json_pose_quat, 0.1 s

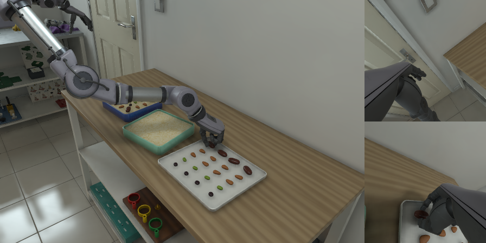R 528 -596 24, 0 0 -100, 84 -54 1, 7, tips 15 31 124, 22 61 126, 5 43 72, -11 40 64, -27 38 58. L 454 443 251, 0 0 -100, -100 0 0, 96, tips 15 12 123, 26 -105 124, 5 -106 125, -16 -106 122, -40 -102 103. Base. Camera -67 -1195 613, 52 68 -51, 80 -60 1
{"right": {"position": [0.528, -0.596, 0.024], "rotation": [0.002, 0.878, 0.478, 0.001], "gripper": 0.007, "thumb": [0.015, 0.031, 0.124], "index": [0.022, 0.061, 0.126], "middle": [0.005, 0.043, 0.072], "ring": [-0.011, 0.040, 0.064], "little": [-0.027, 0.038, 0.058]}, "left": {"position": [0.454, 0.443, 0.251], "rotation": [0.000, 0.707, -0.708, 0.000], "gripper": 0.096, "thumb": [0.015, 0.012, 0.123], "index": [0.026, -0.105, 0.124], "middle": [0.005, -0.106, 0.125], "ring": [-0.016, -0.106, 0.122], "little": [-0.040, -0.102, 0.103]}, "base": [0.000, 0.000, 0.000]}

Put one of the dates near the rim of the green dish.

{"right": {"position": [0.526, -0.585, 0.050], "rotation": [0.002, 0.885, 0.466, 0.001], "gripper": 0.000, "thumb": [0.015, 0.035, 0.123], "index": [0.021, 0.056, 0.125], "middle": [0.005, 0.043, 0.069], "ring": [-0.011, 0.040, 0.061], "little": [-0.027, 0.038, 0.056]}}
